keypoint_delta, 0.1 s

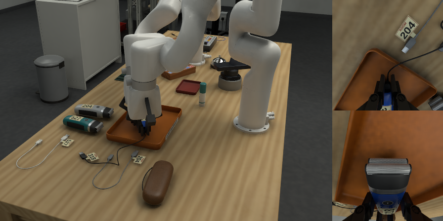R -76 590 1040, 9 94 -34, 97 0 25, 46. L -61 578 955, -1 100 3, -96 0 -26, 12. Camera 632, 1 47 88, 100 -2 0

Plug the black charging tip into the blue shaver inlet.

R500508499508500503490500498 L500508500512500503488500497
